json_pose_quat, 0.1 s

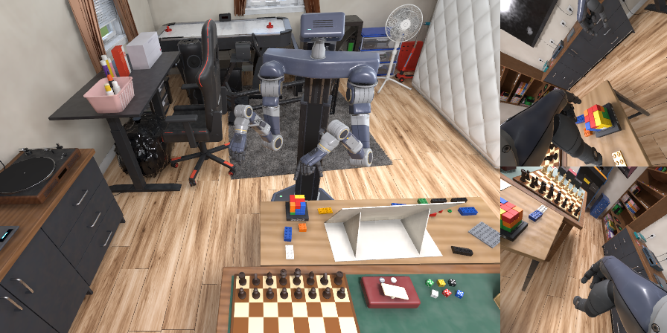R 379 -283 162, 0 0 -100, 100 0 0, 16, tips 15 25 124, 15 69 125, 7 43 74, -10 40 66, -21 39 60. L 431 45 178, 21 7 -97, -45 89 -3, 72, tips 15 12 123, 15 -106 123, 6 -44 74, -10 -41 66, -22 -39 60. Base. Camera 1384 126 1021, -72 -27 -64, -30 95 -5
{"right": {"position": [0.379, -0.283, 0.162], "rotation": [0.001, -0.707, -0.707, 0.002], "gripper": 0.016, "thumb": [0.015, 0.025, 0.124], "index": [0.015, 0.069, 0.125], "middle": [0.007, 0.043, 0.074], "ring": [-0.010, 0.040, 0.066], "little": [-0.021, 0.039, 0.060]}, "left": {"position": [0.431, 0.045, 0.178], "rotation": [0.113, -0.234, 0.966, 0.011], "gripper": 0.072, "thumb": [0.015, 0.012, 0.123], "index": [0.015, -0.106, 0.123], "middle": [0.006, -0.044, 0.074], "ring": [-0.010, -0.041, 0.066], "little": [-0.022, -0.039, 0.060]}, "base": [0.000, 0.000, 0.000]}

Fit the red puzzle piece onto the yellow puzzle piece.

{"right": {"position": [0.380, -0.283, 0.162], "middle": [0.007, 0.043, 0.075]}, "left": {"position": [0.418, 0.051, 0.188], "rotation": [0.106, -0.255, 0.961, 0.013], "index": [0.015, -0.105, 0.123], "ring": [-0.010, -0.041, 0.065], "little": [-0.021, -0.039, 0.060]}}
